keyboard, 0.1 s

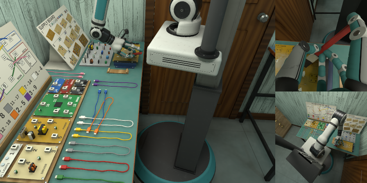R -22 599 1118, 79 60 8, -46 69 -56, 9, tips 0 -14 145, 89 -29 145, 10 8 145, -5 11 145, -89 -29 145. Base. Camera 1461, 1 62 78, 100 -1 0

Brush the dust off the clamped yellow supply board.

> z6 thumb -1 -1 1 middle 0 1 1 ring -1 -1 0
